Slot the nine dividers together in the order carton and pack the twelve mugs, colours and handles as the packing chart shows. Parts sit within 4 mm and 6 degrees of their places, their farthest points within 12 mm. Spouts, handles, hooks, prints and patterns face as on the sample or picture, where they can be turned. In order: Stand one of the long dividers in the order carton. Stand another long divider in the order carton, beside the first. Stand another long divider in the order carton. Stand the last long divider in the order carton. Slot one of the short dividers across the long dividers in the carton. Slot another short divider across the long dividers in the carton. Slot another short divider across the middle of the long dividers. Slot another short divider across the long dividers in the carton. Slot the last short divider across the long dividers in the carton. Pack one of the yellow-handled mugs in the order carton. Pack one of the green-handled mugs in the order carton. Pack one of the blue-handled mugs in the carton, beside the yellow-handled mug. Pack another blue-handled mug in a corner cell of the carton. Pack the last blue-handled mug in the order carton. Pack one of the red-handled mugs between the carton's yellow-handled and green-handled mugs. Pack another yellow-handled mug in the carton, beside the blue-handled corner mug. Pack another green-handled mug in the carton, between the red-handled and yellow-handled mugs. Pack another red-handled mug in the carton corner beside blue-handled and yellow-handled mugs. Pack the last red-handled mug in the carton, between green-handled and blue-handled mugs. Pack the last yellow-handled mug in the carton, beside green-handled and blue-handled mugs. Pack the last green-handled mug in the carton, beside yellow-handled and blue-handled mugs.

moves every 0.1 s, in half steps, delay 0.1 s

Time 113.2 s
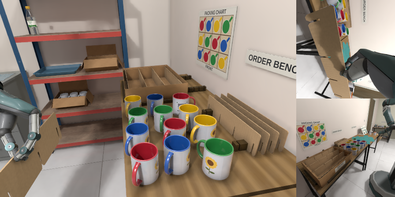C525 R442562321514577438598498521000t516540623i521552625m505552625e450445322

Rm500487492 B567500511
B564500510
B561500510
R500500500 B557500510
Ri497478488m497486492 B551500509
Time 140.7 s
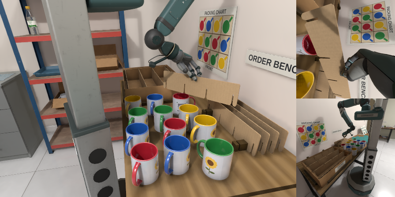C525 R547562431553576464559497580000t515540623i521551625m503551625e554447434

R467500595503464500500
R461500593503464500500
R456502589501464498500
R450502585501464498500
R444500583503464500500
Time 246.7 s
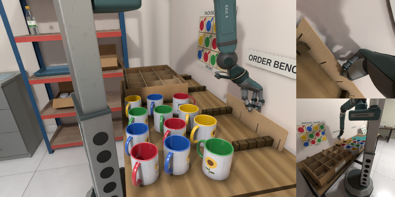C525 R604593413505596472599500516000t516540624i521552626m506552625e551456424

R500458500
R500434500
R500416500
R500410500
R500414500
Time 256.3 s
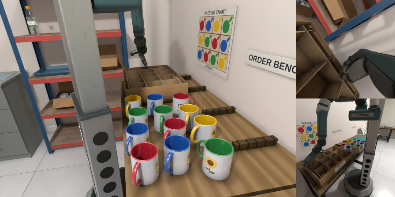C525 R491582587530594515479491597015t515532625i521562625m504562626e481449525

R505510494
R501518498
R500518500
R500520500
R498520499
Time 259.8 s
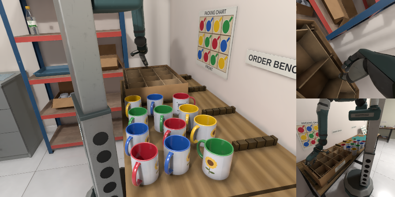C525 R492581585530594514480492598018t515530625i521563626m504563626e482447525

R527466460500516507500t500468500i500532500m500532500
R544486438499524512500t500470499i500530499m500527500
R552496424496530515500t500480499i500519499m500520499
R552496416498532516500
R548496411498534516500
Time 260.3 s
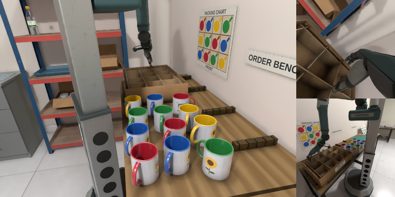C525 R501576570522597508500492600088t515495625i521599625m504598626e489440523

R545496412498534516500
R541496411498534516500
R537496410498534516500
R532496409499534514500
R528498409501534516500
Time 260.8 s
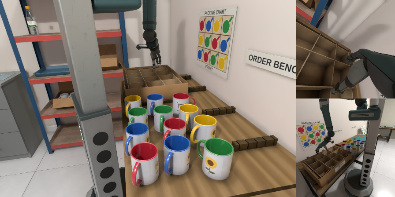C525 R512575546508600502533496594092t515494624i521600625m504600625e501435519

R523498415499532514500
R518498426500530513500
R511498448501520508500
R506500472499510504500
R504500488499504502500
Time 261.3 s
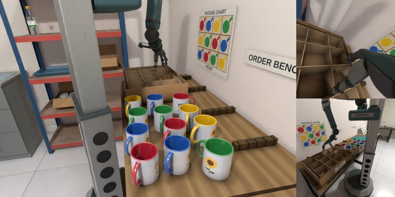C525 R515574528498600502556499583092t515494624i521600625m504600625e511435513

hold
hold
hold
B500500496
B499500486
B497500471
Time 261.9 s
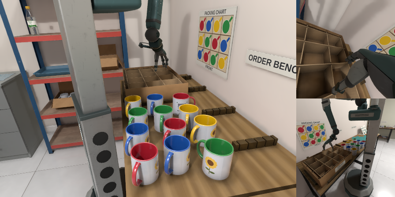C525 R517574526497600502558500582092t515494624i521600625m504600625e513435512

R501500498 B495500457
B494500445
R501500498 B494500436
B493500431
B493500429
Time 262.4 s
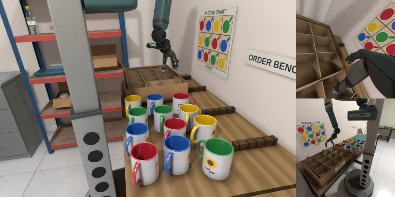C525 R533574509498600502574500567092t515494624i521600625m504600625e526435496

B493500430
B493500434
B494500442
B495500454
B497500467
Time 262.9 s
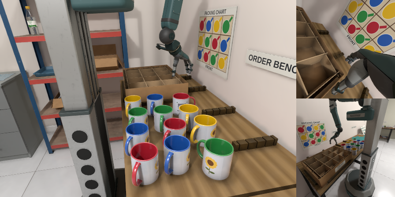C525 R545574488498600503587500549092t515494624i521600625m504600625e535435477

B498500482
R499500502
hold
hold
hold
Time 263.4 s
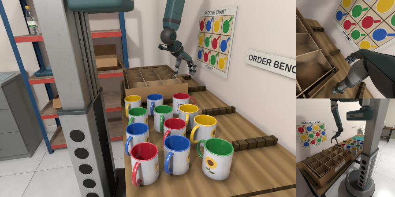C525 R546574485498600503589500546092t515494624i521600625m504600625e536435474

hold
R503500492500502500500
R504500481500506500500
R511504456500514500500
R517506430500520500500
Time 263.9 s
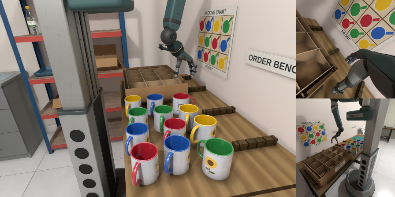C525 R547575480498600503591500541092t515494624i521600625m504600625e538435471

R517506410500526500500
R515506399500530500500
R509506397500530500500
R502506397498530499500
R497506396498530499500
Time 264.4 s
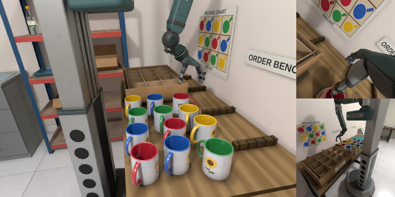C525 R550576458499600504598500518092t515494624i521600625m504600625e544438454

R492506397500532500500
R484508401500532500500
R477508403500530500500
R472506407498530499500
R468506409498530499500
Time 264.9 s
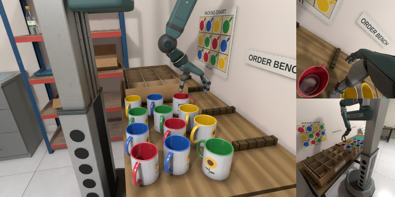C525 R546578431501600504599500489092t515494624i521600625m504600625e548442429

R465506419499528502500
R469506435499524502500
R478504456500516500500
R488502476500508500500
hold
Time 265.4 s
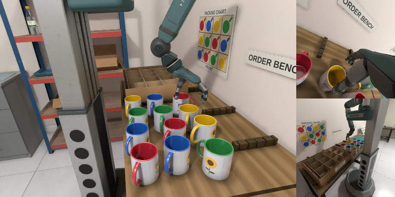C525 R539579415501600504595500468092t515494624i521600625m504600625e545446409

R498500496
R500500497500500500500
hold
R500500500
hold
R500510500
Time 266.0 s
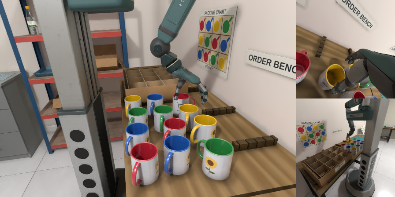C525 R539580414501600503594500467092t515494624i521600625m504600625e544446408

R500528500
R500540500
R500540500
R498534499
R498526499
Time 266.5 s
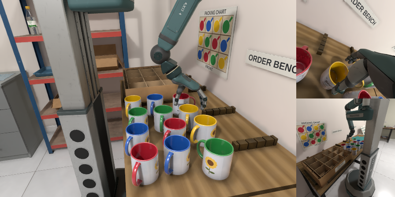C525 R539587414501600503594500467092t515494624i521600625m504600625e544453408

R500516500
hold
hold
Rt500506500i500493500m501494500
Rt500512500i500487500m501488500
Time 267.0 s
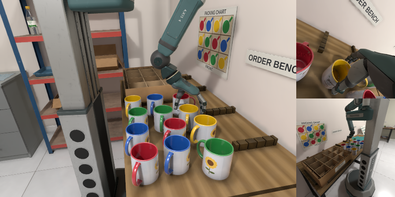C525 R539591414501600503594500467091t515494624i521600625m504600625e544457408

Rt500512500i500488500m500488500
Rt500507500i500499500m500494500
Rt501513501i500492501m500499500
Rt501529500i500481501m500495500
Rt502541496i499472499m500489499
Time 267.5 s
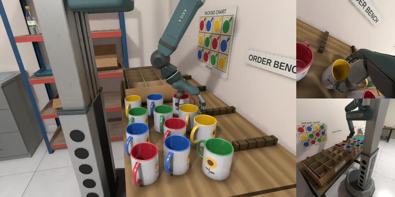C525 R539591414501600503594500467075t515502624i521592625m504591625e544457408

hold
Rt502540494i499470497m500486498
hold
hold
R500492500m501487499
R498482499
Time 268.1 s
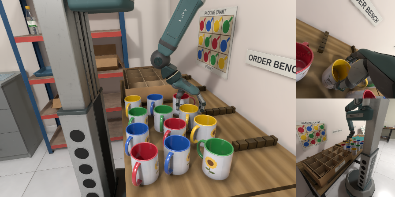C525 R539591414501600503594500467073t515503625i521591626m504590625e544457408

R498458499
R500432500
R500412500
R500406500
R500412500
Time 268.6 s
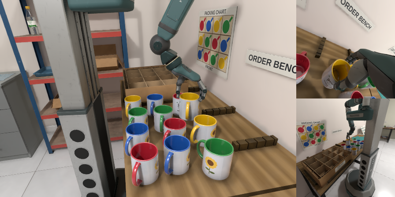C525 R539574414501600503594500467073t515503625i521591626m504590625e544444408

R502424501
R504450508500496500500
R511474518500492500500
R524490538500486500500
R534496555500478500500
